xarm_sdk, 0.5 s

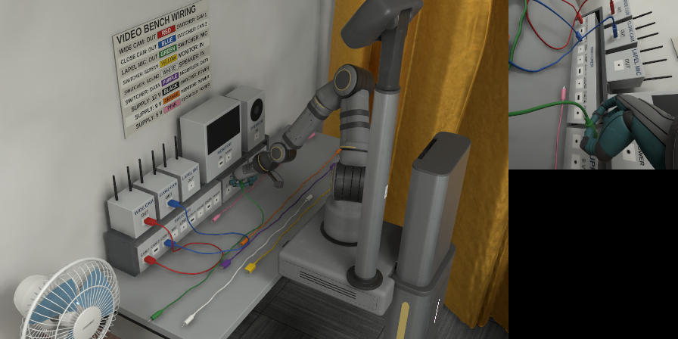R 468 -86 112, 37 -35 -86, 77 64 7, 2, tips 15 28 90, 17 48 92, 5 37 53. Base. Camera -454 1285 1174, 46 -72 -52, -84 -54 0
arm.set_servo_cartesian([468.3, -85.7, 112.1, 175.3, 30.5, 127.4])
arm.set_gripper_position(21)
arm.move_thumb(15.3, 28.2, 90.5)
arm.move_index(16.9, 48.1, 91.8)
arm.move_middle(5.3, 37.5, 53.0)
base.move(0.0, 0.0, 0.0)

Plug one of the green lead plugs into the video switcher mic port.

arm.set_servo_cartesian([509.2, 40.1, 111.7, 174.9, 29.8, 150.3])
arm.set_gripper_position(0)
arm.move_thumb(17.3, 40.1, 84.7)
arm.move_index(17.7, 35.9, 83.8)
arm.move_middle(5.3, 37.0, 53.3)
base.move(0.0, 0.2, 0.0)
